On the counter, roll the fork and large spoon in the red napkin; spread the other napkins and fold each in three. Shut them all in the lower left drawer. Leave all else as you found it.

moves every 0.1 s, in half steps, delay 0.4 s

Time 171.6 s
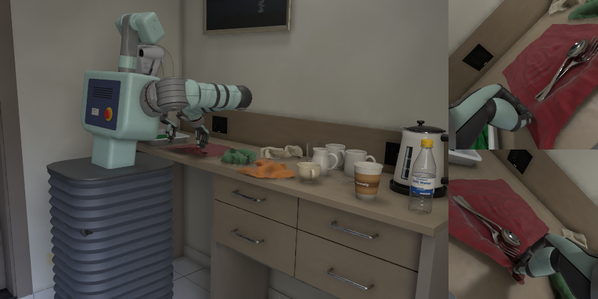C511 R475590723484598494572516568000t513535605i518544606m504538604e516528656 L437590765493599484428484433000t510463603i517460605m503459605e349537764

hold
L498498494503500497500
L497498490505500493500t500504501i500497501m500496501
L494498487508500488500t500512501i500488501m499487501
L491498481511500485500t500518501i501482501m499484501
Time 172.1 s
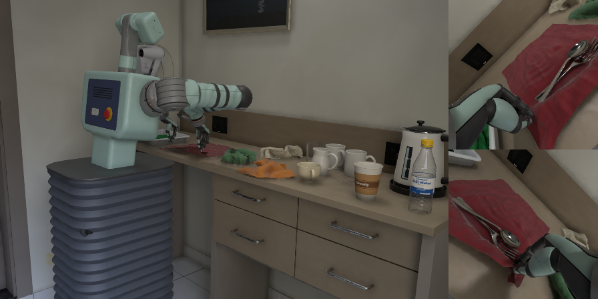C511 R476590723483598493572517568000t513535605i518544606m504538604e516528656 L437590765492598483428483433000t511464603i519459605m503458605e349536764

L489498475513500481500i501483500m500487500
L491498474513500478500t501510500i499489500m501491500
L491498474511500480500t501504500
L491502474513500481500
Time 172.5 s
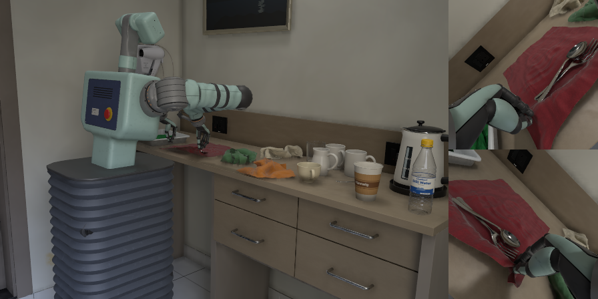C511 R476590723483598493572517568000t513535605i518544606m504538604e516528656 L437590763499599488427491432005t511470604i519453606m503451606e345537763

L492502475514500480500t501500500i499500499
L492504475513500481500
L494510481513500484500
L497516484512500487500
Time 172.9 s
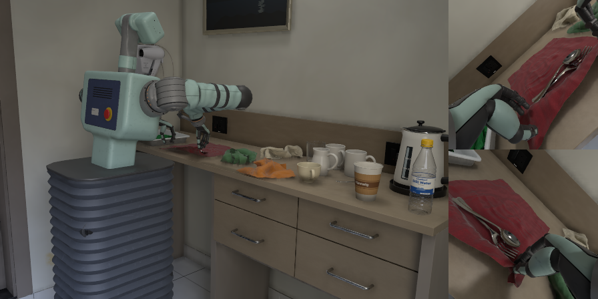C511 R476590723483598493572517568000t513535605i518544606m504538604e516528656 L435590758514599497427509432030t512482604i519439606m503440606e338539759

L500520487512500487500
L502518490511500488500
L507512499508500493500
L512504508
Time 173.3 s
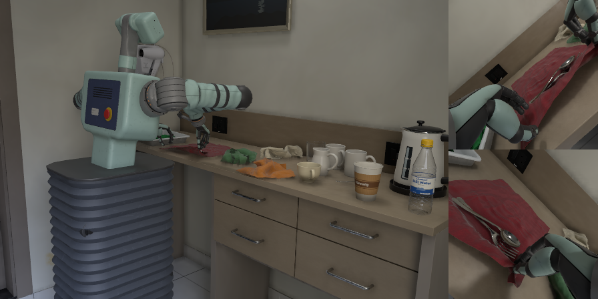C511 R476590723483598493572517568000t513535605i518544606m504538604e516528656 L434592755526596506429524434030t513482604i518440605m504439606e335543756

L515500511502500499500
L515498511
L512496508e513498510
L508496503
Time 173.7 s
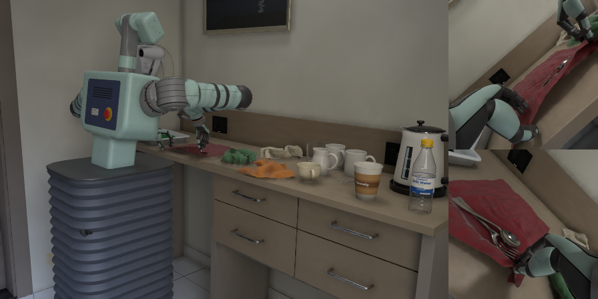C511 R476590723483598493572517568000t513535605i518544606m504538604e516528656 L435596754534593513431534436030t513482604i518439605m504439606e333552752

hold
L500496500
hold
hold
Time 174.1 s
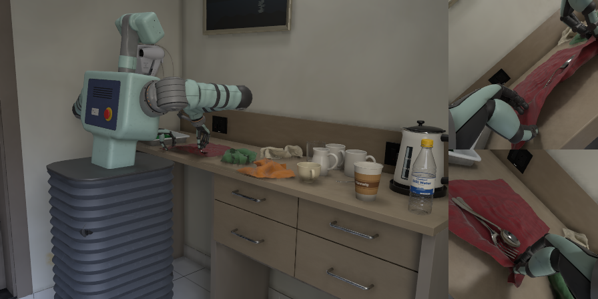C511 R476590723483598493572517568000t513535605i518544606m504538604e516528656 L438596757534593513431535436030t513482604i518439605m504439606e335552753

L500496497498500504500
L502496499495500510500
L503496500492498515500
L501498502491498521500
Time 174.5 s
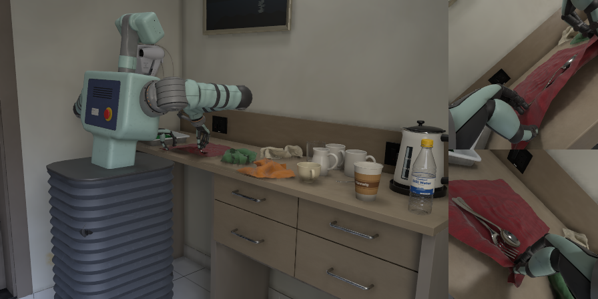C511 R476590723483598493572517568000t513535605i518544606m504538604e516528656 L438596757534593513431535436030t513482604i518439605m504439606e335552754

L501498502491500521500
L503496503490498519500
L503498503491498521500
L503502500491500521500
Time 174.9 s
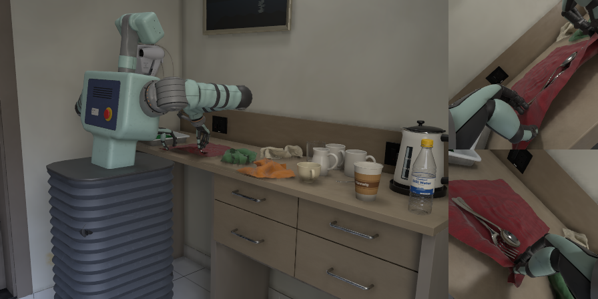C511 R476590723483598493572517568000t513535605i518544606m504538604e516528656 L439596757526596509429526434030t513482604i518439605m504439606e339550757

L502504499491500521500
L502504499491500521500
L500504497492500518500
L500502497495500512500
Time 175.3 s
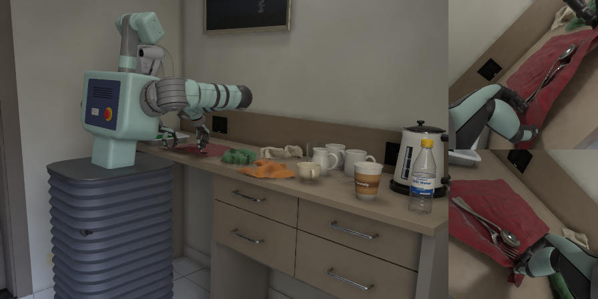C511 R476590723483598493572517568000t513535605i518544606m504538604e516528656 L439597758511599503427510432030t513482604i518439605m504439606e345548760

L500502497
L500502497498500501500
hold
Lm500499500
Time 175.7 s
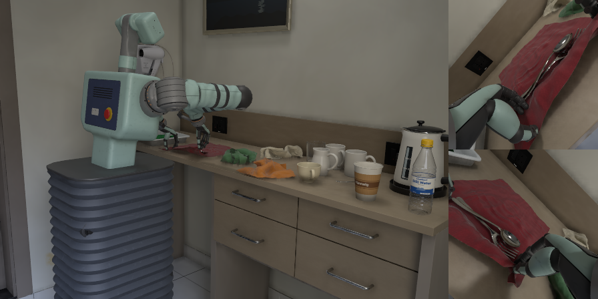C511 R476590723483598493572517568000t513535605i518544606m504538604e516528656 L438599758498600497427496432030t513482604i518439605m504440605e350547762

hold
Lt500498500i500501500m500502500
Lt500496500i500504500m500504500
hold
L497502497502500499500t500496500m500504500
Li500503501m500504501
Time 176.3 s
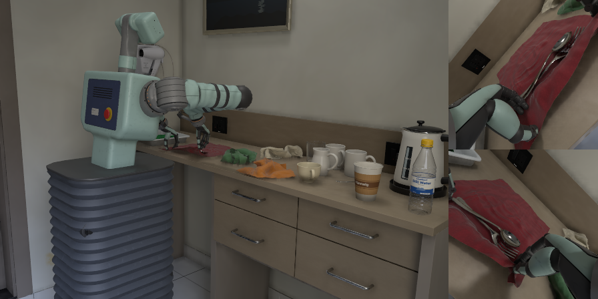C511 R476590723483598493572517568000t513535605i518544606m504538604e516528656 L439599758495600496427494432030t513482604i518440605m504440605e351547762

Lt500497501m500504501
L500502497502498499500t500497500i500503500m500504500
Lt500496500i500505500m500505500
L499502498502500499500t500495500i500505500m500505500
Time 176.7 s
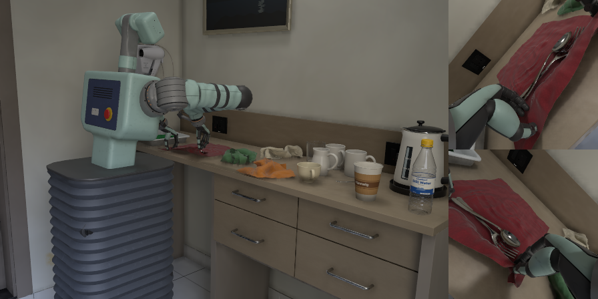C511 R476590723483598493572517568000t513535605i518544606m504538604e516528656 L439599758496600496427495432021t513478604i518444605m504445605e351547762

Lm500505500
Lt500496500i500504500m500505500
Lt500495500i500504500m500505500
Lt500495500i500504500m500505500
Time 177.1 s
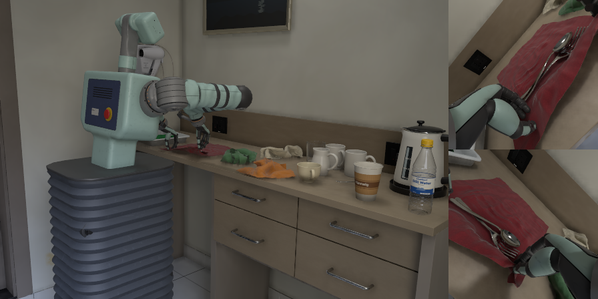C511 R476590723483598493572517568000t513535605i518544606m504538604e516528656 L439599758497600497427496432013t513475604i518449605m504450605e351548762

Lt500495500i500504500m500505500
Lt500494500i500505500m500505500
Lt500493500i500505500m500505500
Lt500497499i500506499m500501499
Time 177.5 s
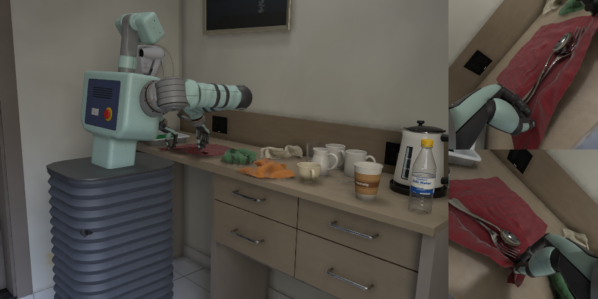C511 R476590723483598493572517568000t513535605i518544606m504538604e516528656 L439599758497600498427496432002t513470605i518454605m504456605e350548762

Lt500492498i500503499m500503499
Lt500483494i499507497m500506497
Lt501476491i498510495m501509496
Lt502474489i498511495m501510495
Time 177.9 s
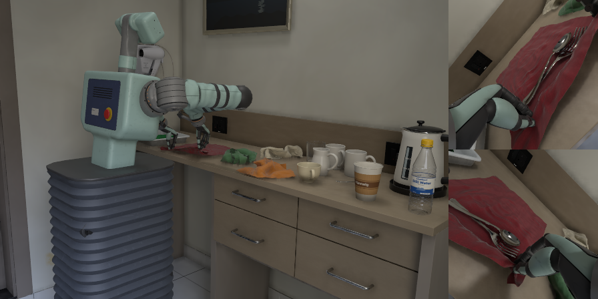C511 R476590723483598493572517568000t513535605i518544606m504538604e516528656 L439598758497600498427496432000t513469606i518458606m503458606e350547762

hold
Li496508496
hold
Li497510495
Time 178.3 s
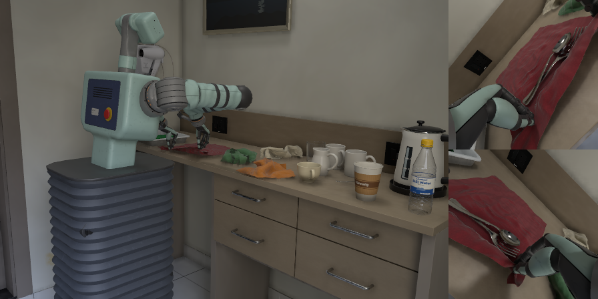C511 R476590723483598493572517568000t513535605i518544606m504538604e516528656 L439599758497600498427496432000t513466605i520464603m504459606e350548762

hold
hold
hold
L499498498500500497500
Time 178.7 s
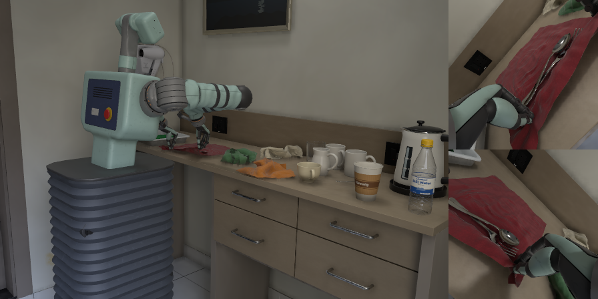C511 R476590723483598493572517568000t513535605i518544606m504538604e516528656 L439599758497600498427496432000t511464604i518462604m503459606e350548762

L499494498
L499488498497500497500
L502484499
L502482499497500497500m501509495
L500480497497500497500
L500484497497500497500
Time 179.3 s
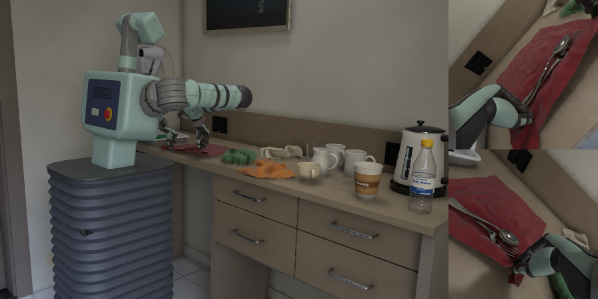C511 R476590723483598493572517568000t513535605i518544606m504538604e516528656 L439598758498600497427497432000t511464604i518462604m503459606e350547762

L499486498
hold
hold
hold
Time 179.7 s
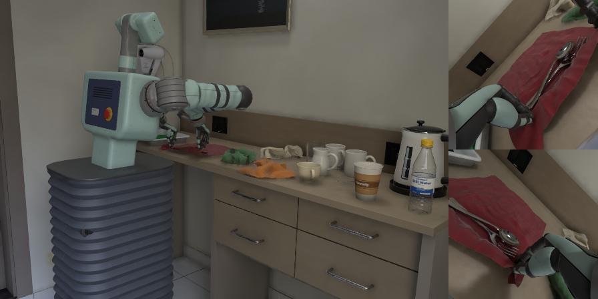C511 R476590723483598493572517568000t513535605i518544606m504538604e516528656 L439594758501600494427497432000t512464605i518462604m506459606e349544762

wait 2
L499496496502500496500t503482493i498508496m498508496
L499494493503500495500t501500498i500493501m498495499
L497492490506500489500t501519500i501476502m499479500
L493490485510500484500t501526500i501473500m499473499
